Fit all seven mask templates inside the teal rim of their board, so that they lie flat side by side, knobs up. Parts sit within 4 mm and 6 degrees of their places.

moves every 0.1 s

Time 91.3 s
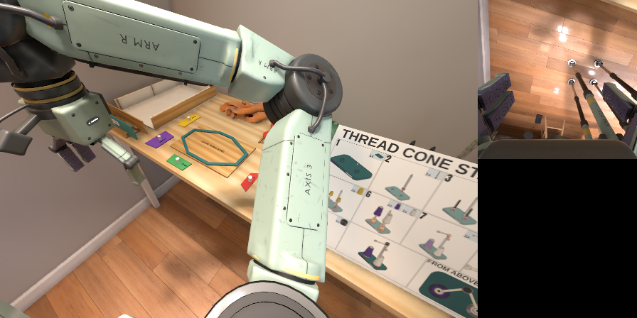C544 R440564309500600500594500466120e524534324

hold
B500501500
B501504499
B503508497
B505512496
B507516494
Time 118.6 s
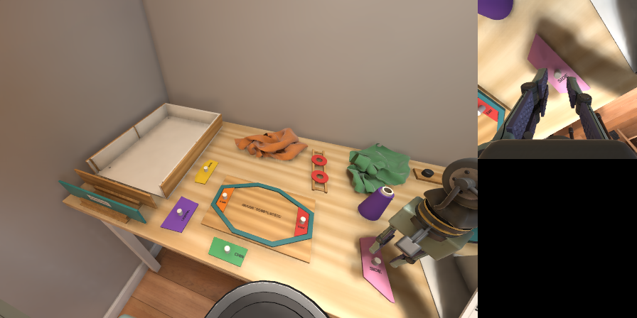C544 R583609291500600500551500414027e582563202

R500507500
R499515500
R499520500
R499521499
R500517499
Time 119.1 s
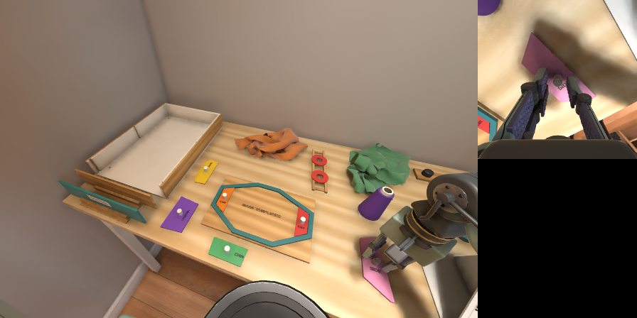C544 R582618291500600500551500414027e583567201

R500510500
R500505500
hold
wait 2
R500500500500500500473
hold
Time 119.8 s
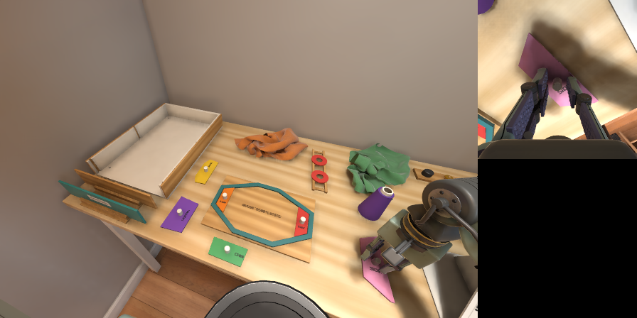C544 R582620291500600500551500414027e583568201

hold
hold
hold
hold
hold
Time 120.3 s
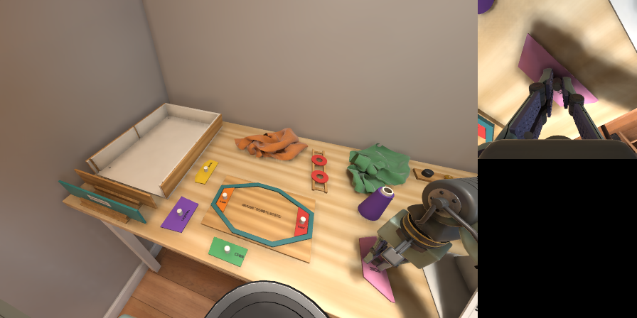C544 R582620291500600500551500414012e583568201

hold
hold
hold
R500497501
R500491501
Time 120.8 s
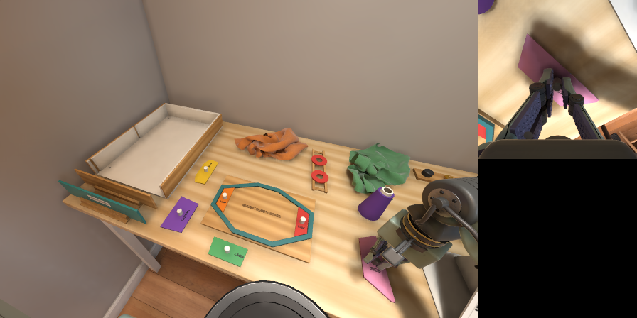C544 R582619291500600500551500414011e583568201

R494484502
R485478506
R474477513
R462482519
R455489522
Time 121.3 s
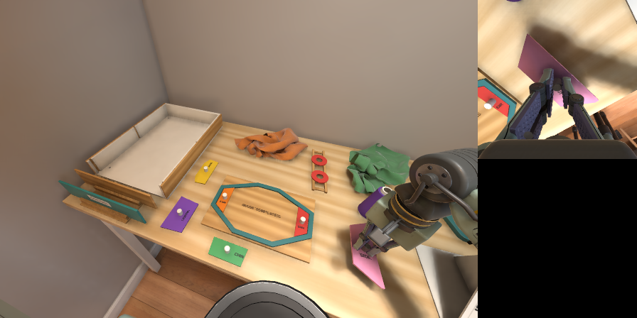C544 R571609296500600500551500414011e585560208

R454494522
R453497523e510482536
R453499523e508481541
R452500523e507482545
R453500523e504483548
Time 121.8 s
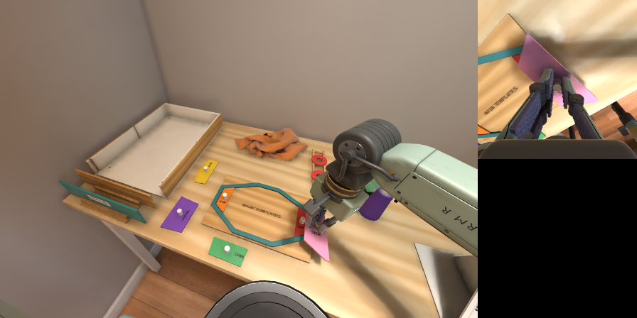C544 R546607308501600499551499414011e590550230

R452500523e502486554
R453500523e503499559
R452500523e498499562
R451501524e494502565
R453501523e489505564
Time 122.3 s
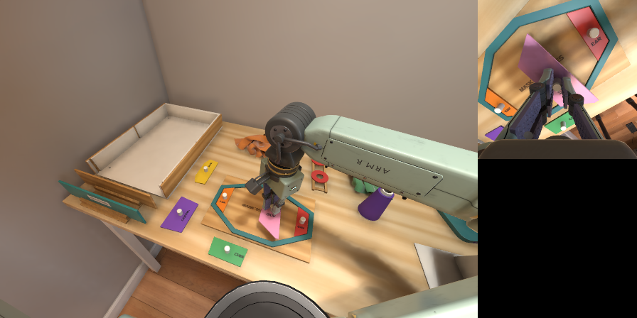C544 R519607321501600499551499414011e589546264

R455501522e484501558
R459502520e482502551
R466503516e484511544
R477505511e489511530
R489507506e495506514
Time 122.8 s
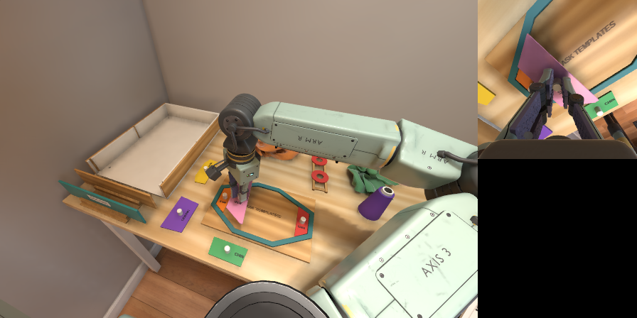C544 R499609330500600499551499414011e580549290

R497506502
hold
hold
hold
R500506500500501500500
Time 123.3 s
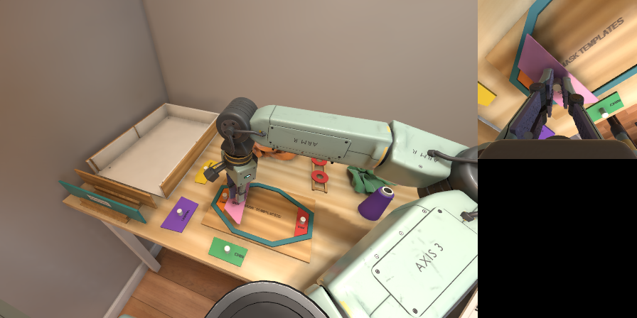C544 R499611331500600500551500414011e580550291

R500511500
R500513500500501500500
R500511500
R499509500
R499506500
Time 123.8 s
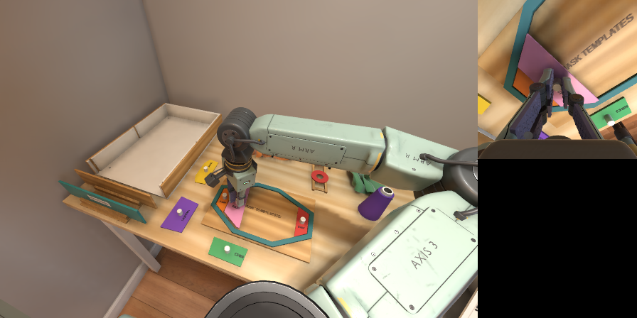C544 R498616331500600500549500413011e580552292

R498504499
R497503499
hold
R499500500
hold
hold
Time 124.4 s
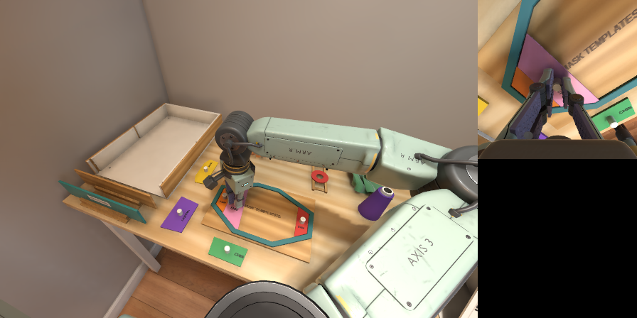C544 R497618330500600500549500413011e579553293

R500500500500500500516
hold
hold
hold
hold
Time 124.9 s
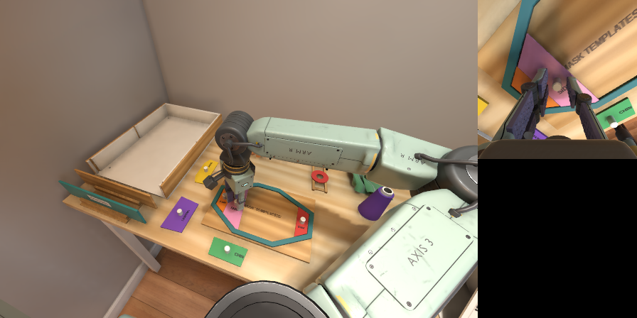C544 R497618330500600500549500413028e579553293

hold
R500497500
R500492500
R504483502
R510472505500498500500
R519466510500496500500
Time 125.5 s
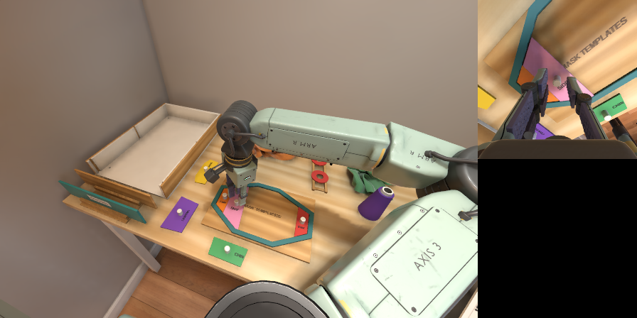C544 R500610331500600500550500414028e580550290

R530465515500495500500
R537467518500494500500
R540468520500493500500
R541471520500492499500
R542473520500492499500
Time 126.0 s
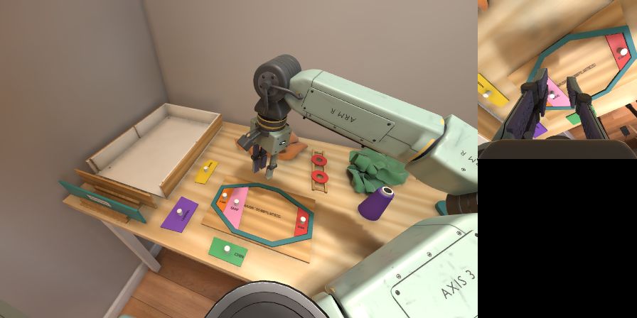C544 R519592341500600500560501420028e584550281

R543474521500493499500
R542475521500493500500e499489492
R542476521500492499500e496481491
R542475520500492499500e496486496
R538477518500493499500
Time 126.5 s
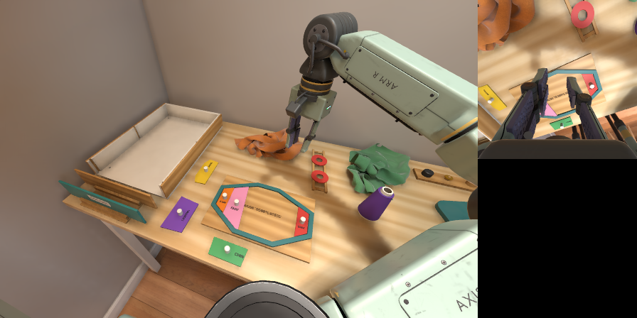C544 R542578352499600500571500430028e584545278

R531482515500495499500
R523486512501496499500
R515491508
R508496504500499499500
hold
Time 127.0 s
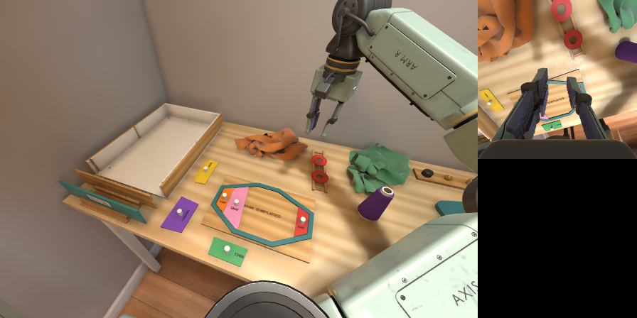C544 R553571358500600500576500434028e583544279

hold
hold
B500499500
B501497498
B501493496
B502489495
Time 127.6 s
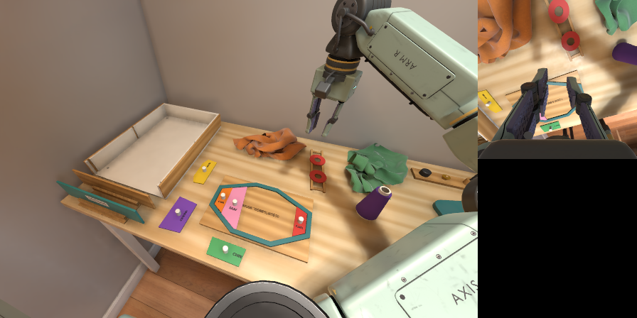C544 R553572358500600500576500434028e583544279

B503485493
B504482491
B505479490
B505475488
B505472486
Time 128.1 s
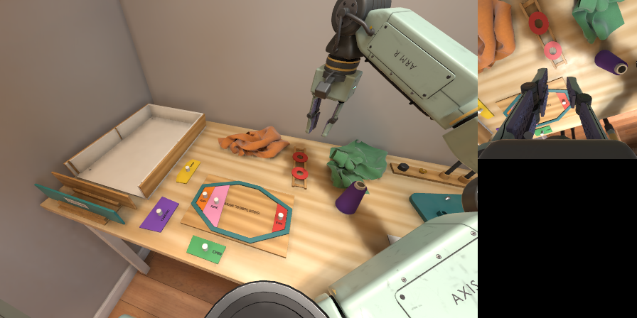C544 R553572358500600500576500434028e583544279

B506470485
B507467484
B508464483
B508463482
B508461481
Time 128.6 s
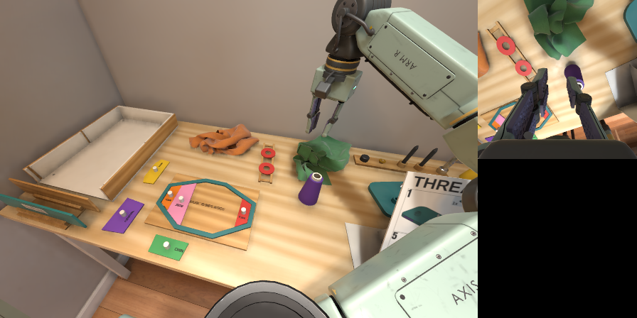C544 R553572358500600500576500434028e583544279

B508460480
B508458479
B508456478
B508456478
B509456478
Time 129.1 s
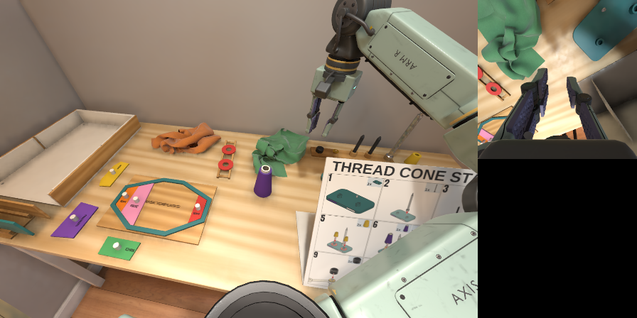C544 R553572358500600500576500434028e583544279

B509456478
B509455478
B509455478
B509456479
B508458480
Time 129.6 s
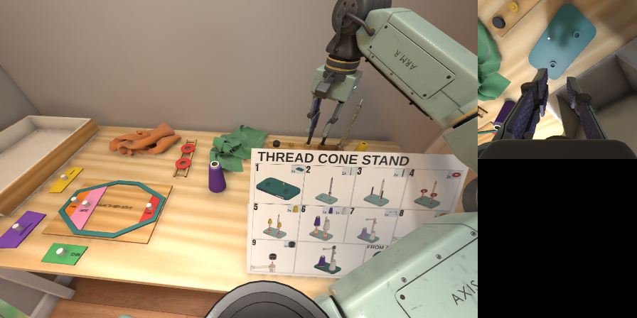C544 R553572358500600500576500434028e582544279

B508459480
B508461481
B507463482
B507465483
B507468484
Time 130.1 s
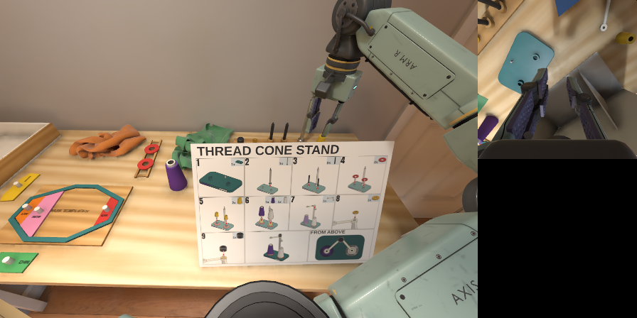C544 R553572358500600500576500434028e583544279

B506471485
B505474487
B505476488
B504479490
B503484492
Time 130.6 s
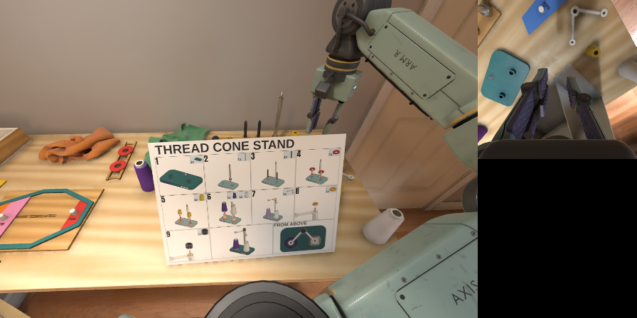C544 R553572358500600500576500434028e582544279

B503487494
B502490495
B501494497
hold
hold
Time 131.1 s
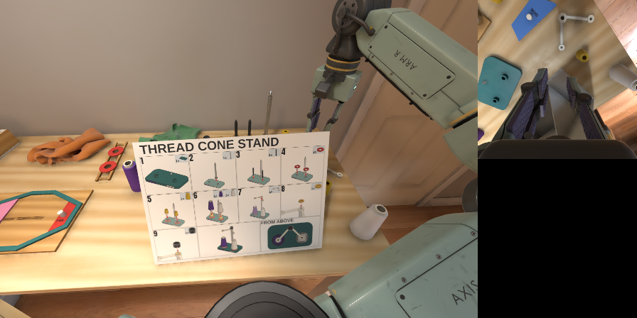C544 R553571358500600500576500434028e583544279

hold
hold
R500504503
R501508508500499500500
R502516516500497500500
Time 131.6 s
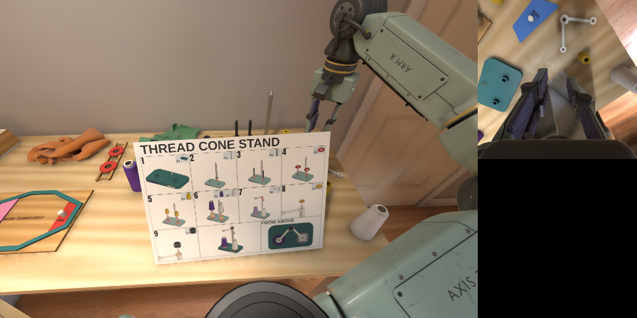C544 R553574360500600500576500435028e583544281

R502524523500496500500
R503531529500496500500
R504534533500495500500
R504536535501495500500
R503535534501495500500
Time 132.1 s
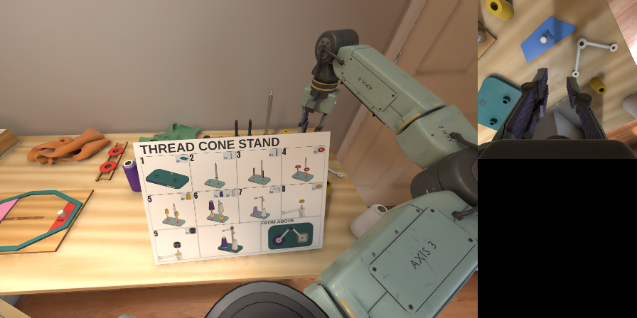C544 R555591377500600499582500442028e580553292

R503535534501495500500
R503534532501495500500
R503530527501496499500
R503523520501497499500
R501516512
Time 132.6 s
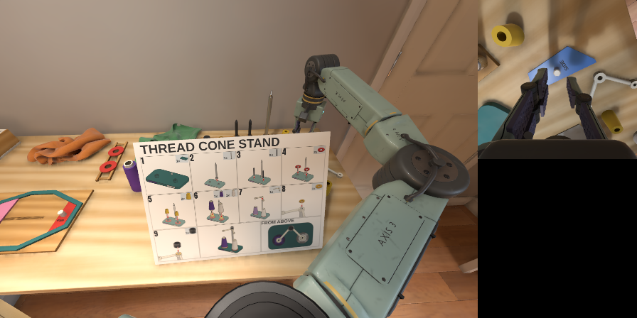C544 R557606390500600499586500448028e574561304

R501510504
R500505501
hold
hold
hold
R499507498
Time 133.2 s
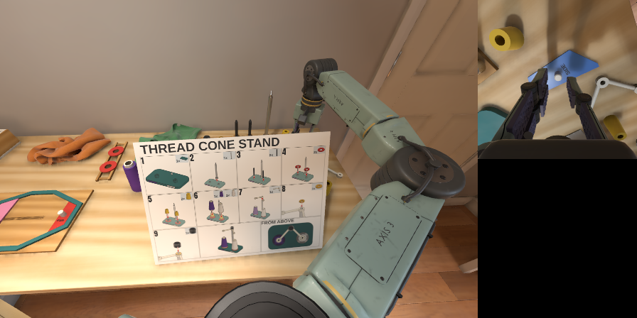C544 R557609392500600500586500448028e574563304

R499515496
R499520496
R499522498
R500518499
R500511500
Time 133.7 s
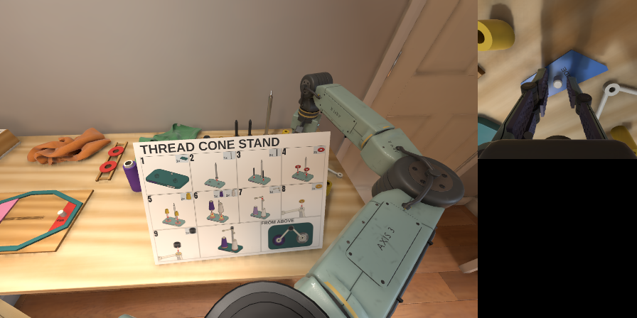C544 R556619390500600500586500448028e576567303

R500504500
hold
R500500500
hold
R500500500500500500472
hold
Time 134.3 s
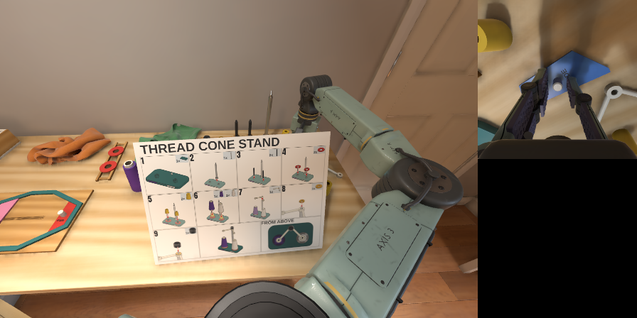C544 R556620390500600500586500448027e576568303

hold
hold
hold
hold
hold
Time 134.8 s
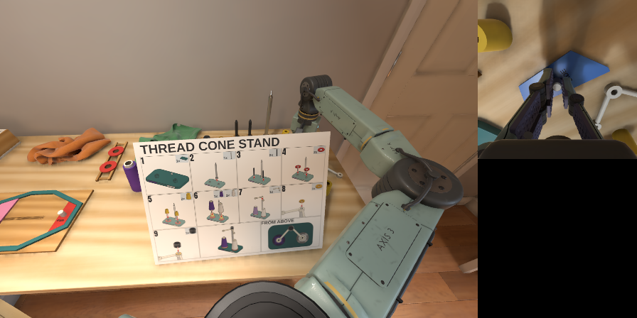C544 R556620390500600500586500448012e576568303

hold
R500499500
R500495500
R500489500
R498478498500503500500
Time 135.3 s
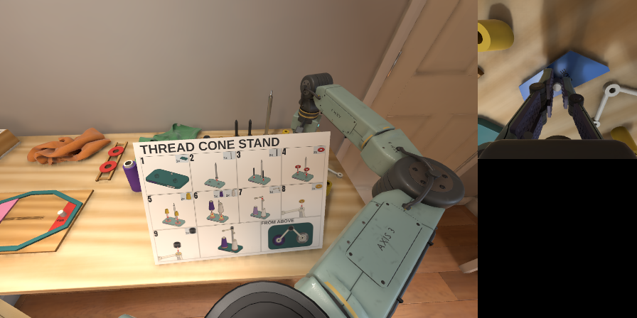C544 R556618390500600500586500448011e576567303

R496469495500509500500
R492463488500519500500
R488458483500529500500
R485459478499536500500
R483461476499540501500
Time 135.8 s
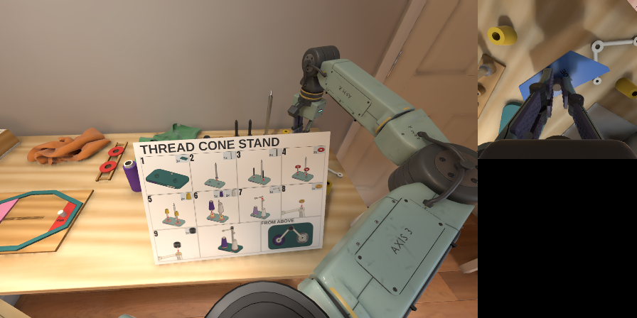C544 R551598383501600500557500418011e577555298

R482464475499540501500
R483467476499539500500
R486473480499533500500
R489479485500526501500
R492485490500518501500
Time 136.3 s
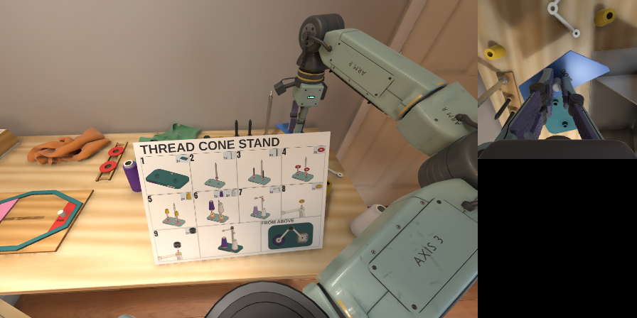C544 R543582372500600500500500400011e577544291

R496491494500511500500
R498497497499505500500
hold
hold
hold
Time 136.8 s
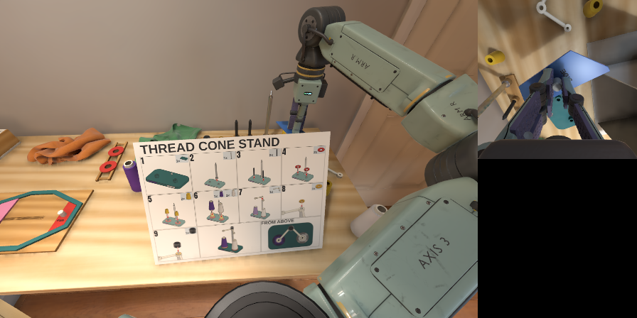C544 R542579370500600499486499401011e576542290

B499503502
B497507506
R499499500 B494511510
B492515513
B490520517
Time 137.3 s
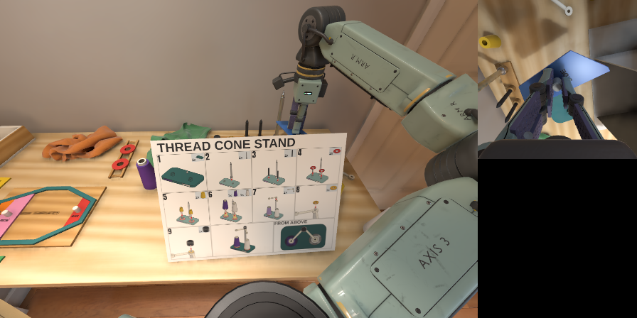C544 R541579370500600500486500401011e578542290

B488524521
B486527523
B484530526
B483533529
B481537532
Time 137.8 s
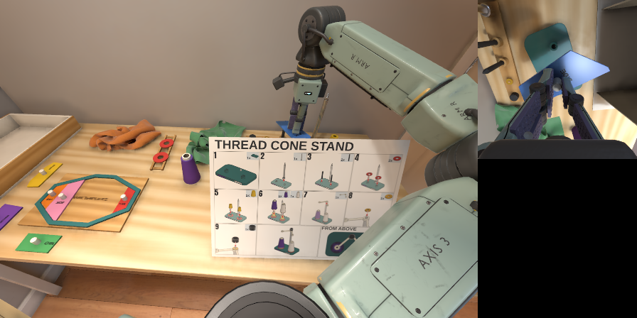C544 R542579370500600499486499401011e576542290

B480539534
B479540535
B478541535
B478542537
B478542537
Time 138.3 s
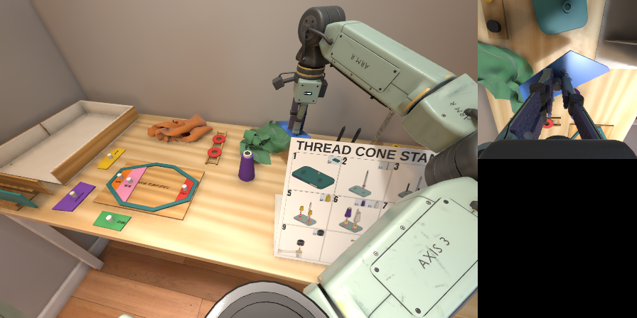C544 R542579370500600499486499401011e576542290

B478542537
B478542536
B478541536
B479539534
B481536532
